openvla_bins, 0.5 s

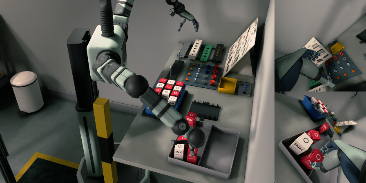R 245 257 1330, 3 81 59, 29 -57 77, 21, tips 12 16 105, 12 62 105, 6 36 57, -9 34 52. L 289 -352 1728, 3 81 58, -99 -3 10, 81, tips 13 10 103, 18 -89 104, 3 -89 105, -11 -90 102. Base. Camera 1076, -3 -81 -58

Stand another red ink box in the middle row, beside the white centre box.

127 121 123 128 128 128 24 126 114 133 125 142 134 128 129 125 128 128 126 128 128 128 128 128 128 255 128 128 128 128 128 128 128 128 128 128 128 128 128 128 128
